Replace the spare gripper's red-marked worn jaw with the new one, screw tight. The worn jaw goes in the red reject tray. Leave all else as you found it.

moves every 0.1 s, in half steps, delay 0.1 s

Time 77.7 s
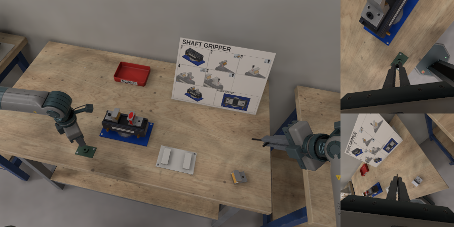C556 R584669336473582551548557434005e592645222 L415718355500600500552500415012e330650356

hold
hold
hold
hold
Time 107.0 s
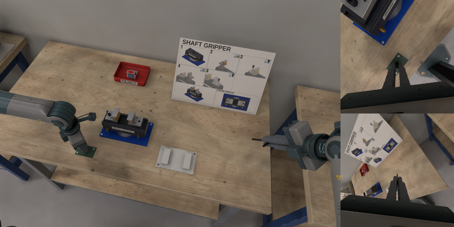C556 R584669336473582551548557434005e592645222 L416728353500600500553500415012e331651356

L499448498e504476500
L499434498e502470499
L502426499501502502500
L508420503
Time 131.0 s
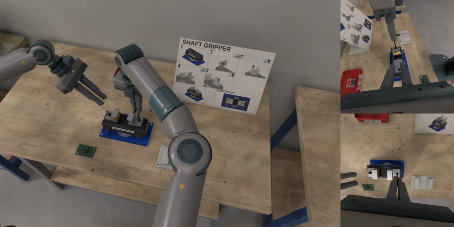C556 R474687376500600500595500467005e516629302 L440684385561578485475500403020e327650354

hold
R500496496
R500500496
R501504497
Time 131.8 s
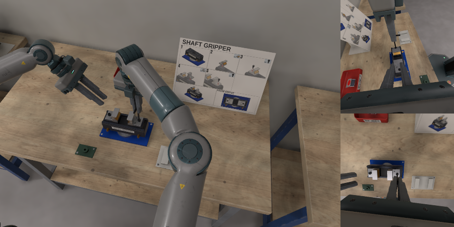C556 R474687377500600500594500467005e516629302 L440684385561578485475500403020e327650354

hold
hold
hold
R501498497500544500500
R500498496500588500500
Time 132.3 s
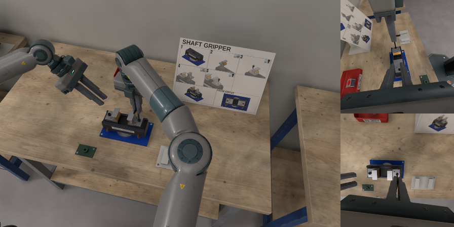C556 R474687376500600500594500466005e516629302 L440684385561578485475500403020e327650354

R502498495500622500500
R502498495502634499500
R502498495500638500500
R502498495500638500500
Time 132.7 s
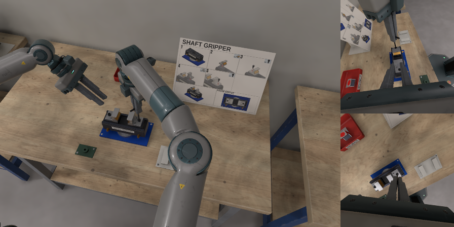C556 R474688376500600500554500416005e516628302 L440684385561578485475500403020e327650354

R502498495500640500500
R500498496500640500500
R500498496500640500500e488484499
R500498496500640500500
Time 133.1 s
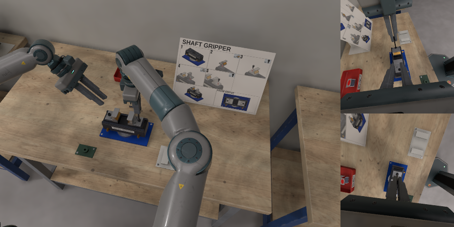C556 R474688376500600500477500403005e516627302 L440684385561578485475500403020e327650354

R500498496500640500500
R499498494499640498500
R499498494500640500500
R499498494500640500500
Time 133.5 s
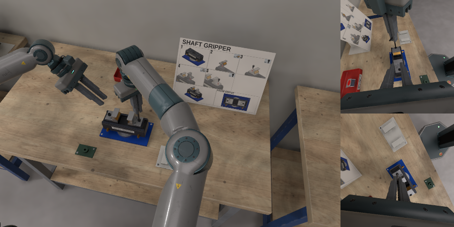C556 R474688376500600500415500448005e515623301 L440684385561578485475500403020e327650354

R500498496500640500500
R500498496500640500500
R500498496498640501500
R500498496500640500500
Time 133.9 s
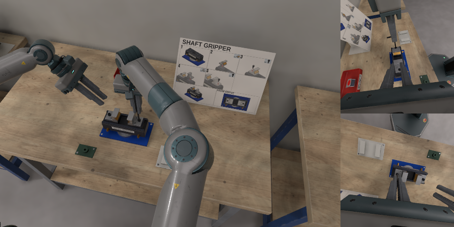C556 R474688376500600500403500525005e515621300 L440684385561578485475500403020e327650354

R500498496500640500500
R498498496500638500500
R498498496500638500500
R498498496498640501500
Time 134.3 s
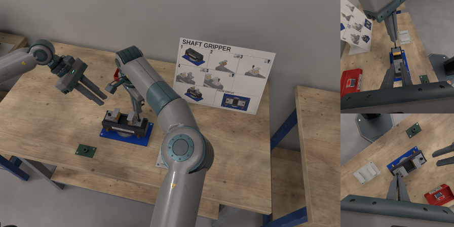C556 R473688376500600501450499586005e514618300 L440684385561578485475500403020e327650354

R499496498498640501500e474486500
R501496497498640501500
R501496497500640500500
R500496496500632500500
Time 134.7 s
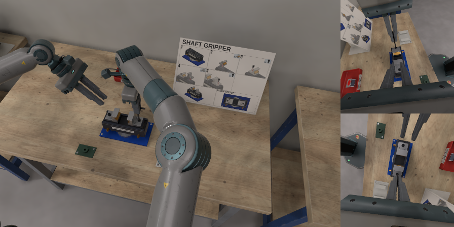C556 R473688376500600500527500596005e511615299 L440684385561578485475500403020e327650354

R500490496500596500500
R500484496500546500500
R500484496500476500500
R500488496500416500500
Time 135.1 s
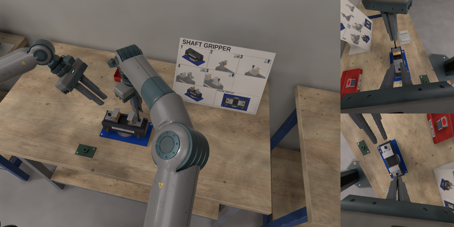C556 R473687376500600500569500573005e509612299 L440684385561578485475500403020e327650354

R503496497500378500500
R503498497500364500500
R503498497500360500500
R502498495500358500500
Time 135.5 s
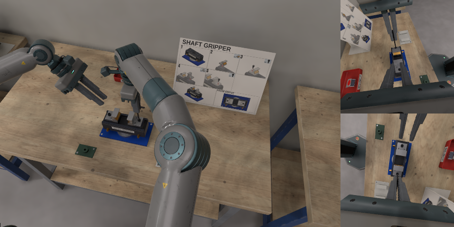C556 R473686376500600500510500599005e510614299 L440684385561578485475500403020e327650354

R500498496501358502500
R500498496501358502500
R502498495501358502500
R502498495502356499500
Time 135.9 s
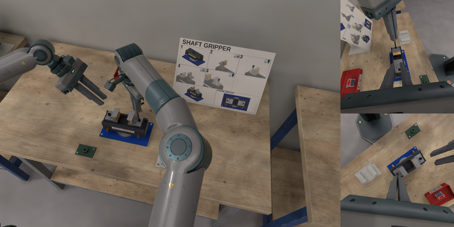C556 R473686376500600500435500576005e513618300 L440684385561578485475500403020e327650354

R502498495502356499500
R500498496500356500500
R501498497500356500500
R503498497500358500500
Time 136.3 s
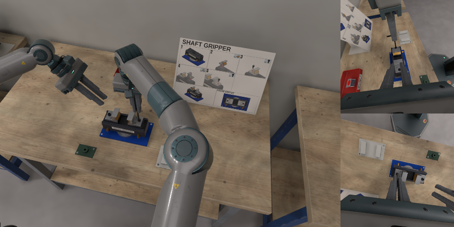C556 R474686376500600500400500505005e514621300 L440684385561578485475500403020e327650354

R501498497500358500500
R503498497500356500500
R501496497500356500500e492514506
R501498497500356500500
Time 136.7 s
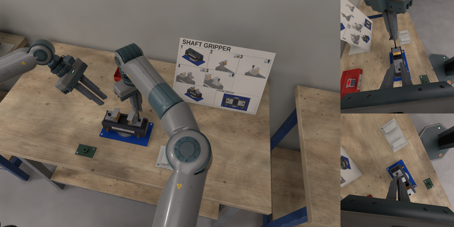C556 R474686376500600500428500430005e515624301 L440684385561578485475500403020e327650354

R501498497500356500500
R501498497500356500500
R501498497500356500500
R501498497500358500500
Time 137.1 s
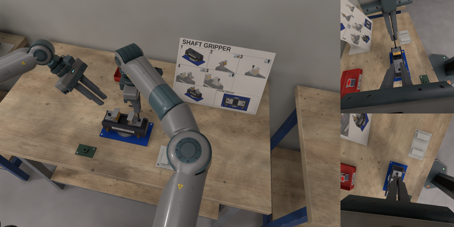C556 R474686376500600500502500400005e516625302 L440684385561578485475500403020e327650354

R501498497500358500500
R501498497500356500500
R501498497499356498500
R500498496499364498500
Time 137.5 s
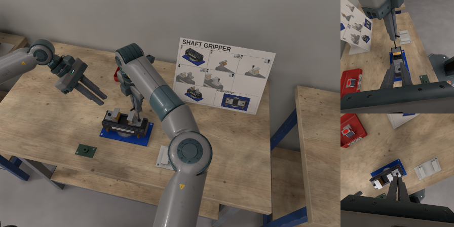C556 R474686376500600500574500433005e516628302 L440684385561578485475500403020e327650354

R498500496500402500500
R500504496500446500500
R500508496
R501508497
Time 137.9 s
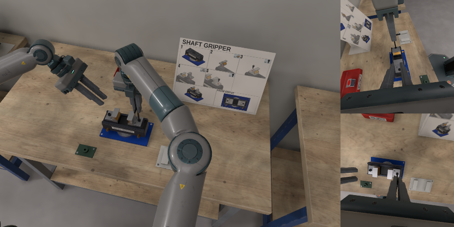C556 R474686376500600500598500479005e516629302 L440684385561578485475500403020e327650354

R501506497500498500500
hold
hold
hold
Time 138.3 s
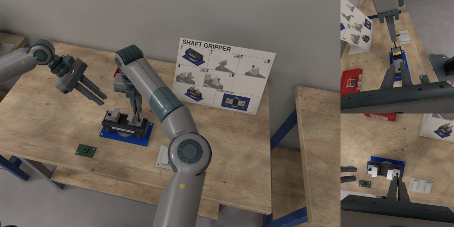C556 R474688377500600500598500480005e516630303 L440684385561578485475500403020e327650354

R500498496500542500500
R502498495500586500500
R502498495500620500500
R502498495500632500500
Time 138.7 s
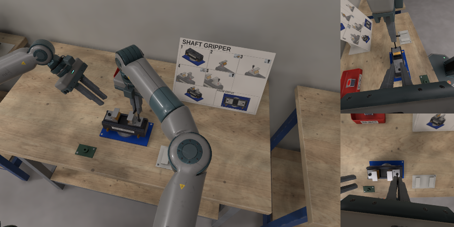C556 R474688377500600500589500454005e516630303 L440684385561578485475500403020e327650354

R502498495500636500500
R502498495500636500500e493488499
R502498495500636500500
R502498495500636500500
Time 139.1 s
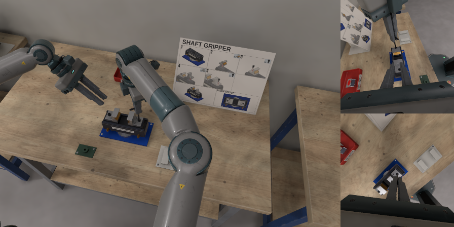C556 R474688376500600500532500405005e516628302 L440684385561578485475500403020e327650354

R500498496499636498500
R500498496499638498500
R500498496499638498500
R499498494500638500500
